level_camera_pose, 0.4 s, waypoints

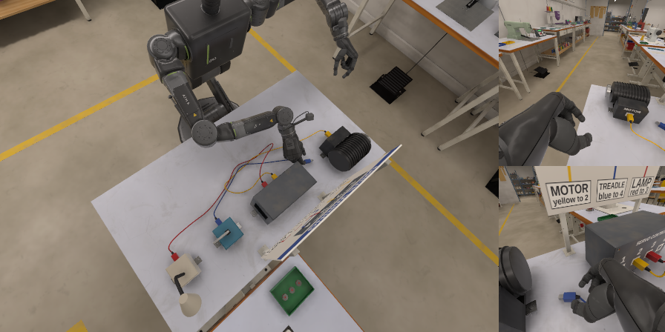R 314 882 392, 61 79 -3, -8 3 -100, 14, tips 15 26 124, 15 68 125, 6 43 74, -10 40 66, -21 39 60. L 461 737 734, -19 79 -59, -95 0 30, 12, tips 15 -28 125, 15 -66 125, 6 -43 74, -10 -40 66, -21 -39 59. Base. Camera 928, 8 93 36, 100 -9 0
R578721348561579497492503400014t500500500i500500500m500500500r500500500l500500500 L615684433481579441405500530012t500500500i500500500m500500500r500500500l500500500 B500500500

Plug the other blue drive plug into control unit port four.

R584728347561579497492503400014l501500500 L615684433481579441405500530013l501500500
